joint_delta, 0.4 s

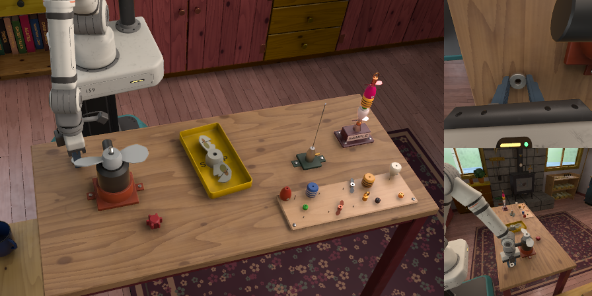R joints 19 27 125 -2 27 -108, 458 -151 13, 1 0 -100, 100 1 1, 30. Torso joints 416. Camera 1519 -212 1176, -61 30 -73, 36 93 7

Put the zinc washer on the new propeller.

R484448471503581512470
